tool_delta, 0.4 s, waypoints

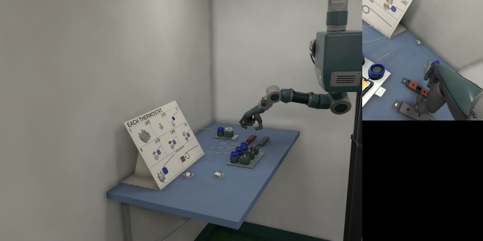R 334 560 1771, -2 100 0, -88 -2 48, 26, tips 16 17 107, 16 74 108, 6 43 75, -10 40 66, -21 39 59. Base. Camera 642, -1 27 96, 100 5 0

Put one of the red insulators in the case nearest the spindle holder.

R446525532499499498495t500504499i500495499m500500498r500500499l500500499 B500500500
